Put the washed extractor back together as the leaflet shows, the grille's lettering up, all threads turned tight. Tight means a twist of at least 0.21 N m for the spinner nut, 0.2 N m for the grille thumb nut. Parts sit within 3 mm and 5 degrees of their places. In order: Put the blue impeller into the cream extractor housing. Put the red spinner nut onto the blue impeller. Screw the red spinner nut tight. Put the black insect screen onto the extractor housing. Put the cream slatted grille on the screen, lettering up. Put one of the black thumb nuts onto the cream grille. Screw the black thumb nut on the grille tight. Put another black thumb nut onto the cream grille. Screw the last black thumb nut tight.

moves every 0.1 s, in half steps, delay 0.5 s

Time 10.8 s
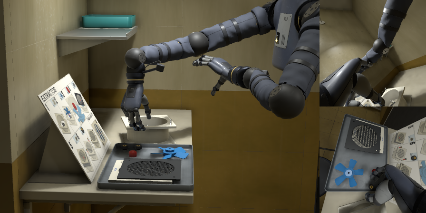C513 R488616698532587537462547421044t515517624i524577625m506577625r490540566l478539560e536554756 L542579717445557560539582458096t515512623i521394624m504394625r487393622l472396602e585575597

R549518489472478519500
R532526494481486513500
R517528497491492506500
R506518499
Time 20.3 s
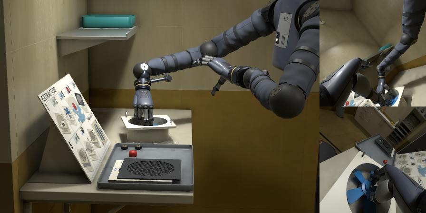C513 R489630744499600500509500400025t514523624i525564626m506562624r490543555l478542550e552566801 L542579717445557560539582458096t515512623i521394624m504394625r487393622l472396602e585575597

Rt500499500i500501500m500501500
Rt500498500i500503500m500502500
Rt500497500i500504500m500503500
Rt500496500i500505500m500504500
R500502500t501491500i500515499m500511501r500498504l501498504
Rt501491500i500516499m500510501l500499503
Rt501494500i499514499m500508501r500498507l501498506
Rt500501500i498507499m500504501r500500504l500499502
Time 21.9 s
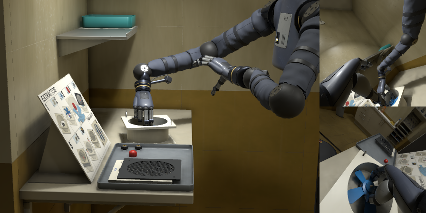C513 R489631744499600500509500400048t515516624i523582624m507576625r490541563l479538558e552566801 L542579717445557560539582458096t515512623i521394624m504394625r487393622l472396602e585575597

R503422484496506497500t501507499i500495500m500496500r500500497l501501498
R509430477495508495500t500507499i500495500l501501498
R505462487t499493501i500498500m500504501r500501503l500499504
Rl500499504
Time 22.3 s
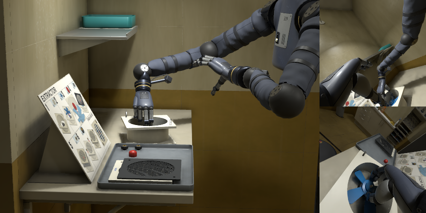C513 R489630744500600501509501400039t515522624i523579625m507573625r490540564l478539558e552566801 L542579717445557560539582458096t515512623i521394624m504394625r487393622l472396602e585575597

R500500500
Rr500500502
hold
R503492486498504498500r500499501
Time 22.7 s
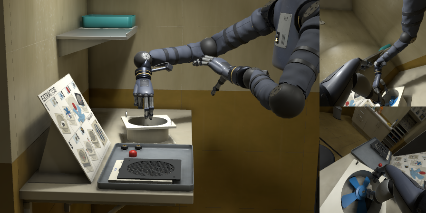C513 R490616741501600498505498400026t516530623i524573625m507569624r490540561l479540555e552562805 L542579717445557560539582458096t515512623i521394624m504394625r487393622l472396602e585575597

R510468449495520493500
R515454413492536490500
R511468396492542488500
R499494392494546489500
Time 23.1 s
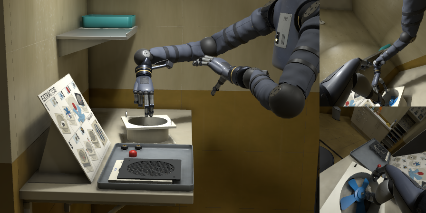C513 R490616741501600498505498400038t515521624i524574625m507573625r490541565l479539559e552562805 L542579717445557560539582458096t515512623i521394624m504394625r487393622l472396602e585575597

R485512393499548494500
R473526399505548497500
R462534403506550501500
R455540409509550504500e472508415
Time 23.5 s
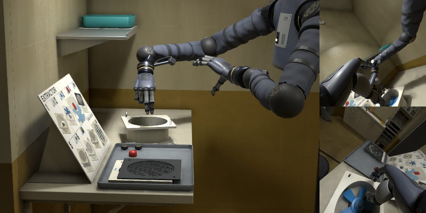C513 R492610728506600494487494401038t515520624i523574625m507573625r490540566l479539559e551563802 L542579717445557560539582458096t515512623i521394624m504394625r487393622l472396602e585575597

R449546416513546509500e475506403
R449550429514542511500e483508401
R465550452511528508500e493512423
R480542478507516505500
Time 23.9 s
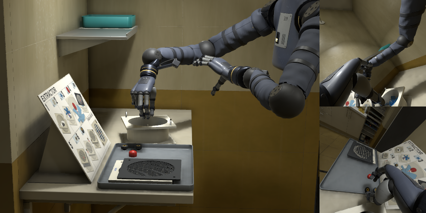C513 R489613705509599492454497411038t515520624i523574625m507573625r490540566l479539559e546566788 L542579717445557560539582458096t515512623i521394624m504394625r487393622l472396602e585575597

R491524496
R498508502
R502502502500500502500
hold
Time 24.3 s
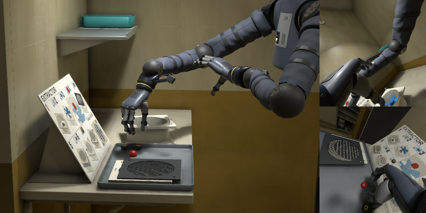C513 R479623688502600498428500430038t515520624i523574625m507573625r490540566l479539559e542568769 L542579717445557560539582458096t515512623i521394624m504394625r487393622l472396602e585575597

hold
R500508500
R500518502
R500528502
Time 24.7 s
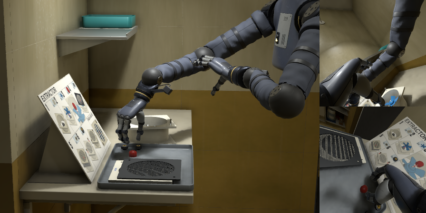C513 R477627687501600500425501433038t515520624i523574625m507573625r490540566l479539559e543569767 L542579717445557560539582458096t515512623i521394624m504394625r487393622l472396602e585575597

R500534502
R500536502
R500534502
R500528500
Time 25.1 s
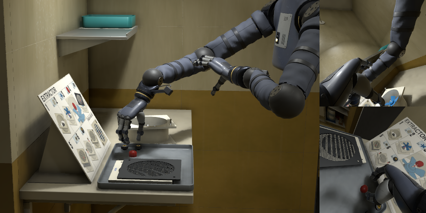C513 R477628687500600500425500433038t515520624i523574625m507573625r490540566l479539559e543570766 L542579717445557560539582458096t515512623i521394624m504394625r487393622l472396602e585575597

R500520498
R500510500
hold
hold
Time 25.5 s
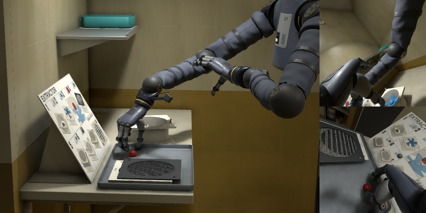C513 R477635688500600500425500433038t515520624i523574625m507573625r490540566l479539559e545572764 L542579717445557560539582458096t515512623i521394624m504394625r487393622l472396602e585575597

hold
Rt500504500i500496500m500496500
hold
Rt500504500m500496500
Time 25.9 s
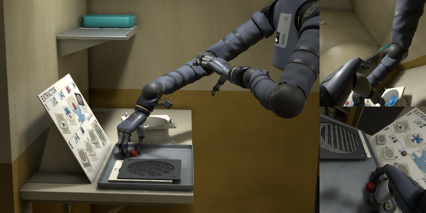C513 R477639687500600500425500433038t515520624i523574625m507573625r490540566l479539559e545573763 L542579717445557560539582458096t515512623i521394624m504394625r487393622l472396602e585575597

Rt500503500i500496500m500496500
Rt500503500m500496500
Rt500503500i500496500m500496500
Rt500503500i500496500m500496500
Rt500503500i500496500m500496500
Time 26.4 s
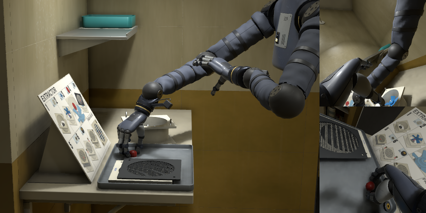C513 R477639687500600500425500433030t515524624i523570625m507569625r490540566l479539559e545573763 L542579717445557560539582458096t515512623i521394624m504394625r487393622l472396602e585575597

Rt500499500i500496500m500495500
Rt500503500i500499500m500499500
Rt501511497i499497499m500497498r500500498l500500498
Rt502518495i499495498m499495497r500500497
Rt502517495i499494498m499494497l501500497
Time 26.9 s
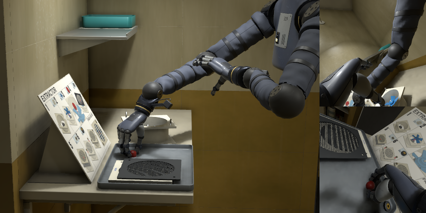C513 R477639687500600500425500433023t515527624i524565625m507564625r490540566l479539559e545573763 L542579717445557560539582458096t515512623i521394624m504394625r487393622l472396602e585575597

Ri499491497m499492497r500500497
Rt500512497i499492498m500493498r500500497l501501498
Rt500510498i499493499m500495499l501501498
Rr500500497l500500498
R500486500i499494498l500500498
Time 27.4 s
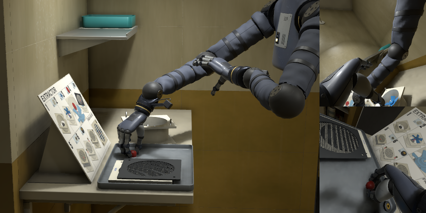C513 R477639687500600500425500433020t516529624i523565625m506563625r490540564l478539558e545573763 L542579717445557560539582458096t515512623i521394624m504394625r487393622l472396602e585575597

R500464502r500501497l500500498
R495444517500488502500
R487434542502468500500r500501498l500501498
R494436560500454500500t500512497m500495498r500501498
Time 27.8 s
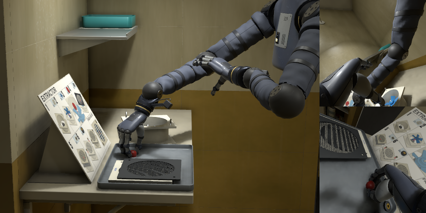C513 R477639687500600500425500433020t515529624i523564625m506563625r490540561l479540555e545573763 L542579717445557560539582458096t515512623i521394624m504394625r487393622l472396602e585575597

R512442564498446500500t500514496i500493498m500494497
R539450561500444500500t501516495i499492498r499501499l500501499
R561454551500446500500m500493497r499502499e510480573
R576462546500450498500
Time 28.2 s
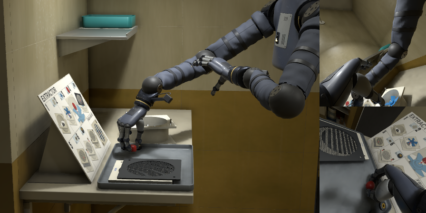C513 R476631690499600500430500429020t515528624i523564625m506563625r490541558l479540553e543569769 L542579717445557560539582458096t515512623i521394624m504394625r487393622l472396602e585575597

R581468543500452498500
R571472553500452498500
R551478571500450498500
R523484586501450496500
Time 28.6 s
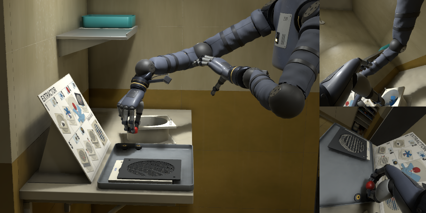C513 R481619703499600500462500408019t515529624i524564625m506563625r490542556l478541551e543564785 L542579717445557560539582458096t515512623i521394624m504394625r487393622l472396602e585575597

R494490593501454496500
R473494593500460498500
R465498591500464498500
R467500581500470498500
